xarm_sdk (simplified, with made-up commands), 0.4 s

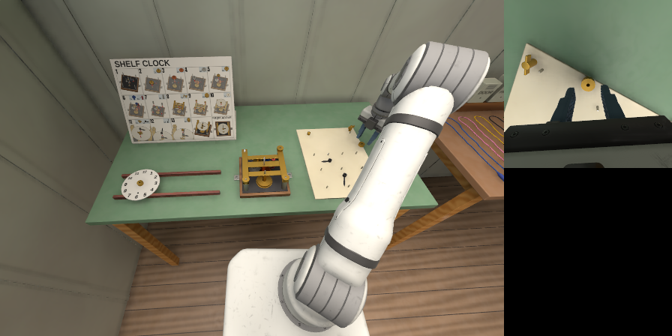R 592 -307 44, -1 1 -100, -78 -62 0, 38. Camera -2 150 625, 60 0 -80, 0 -100 0
arm.set_servo_cartesian([592.2, -306.8, 44.3, 179.9, 0.4, -51.5])
arm.set_gripper_position(296)

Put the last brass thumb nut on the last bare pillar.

arm.set_servo_cartesian([593.3, -308.1, 40.8, 180.0, -0.1, -51.1])
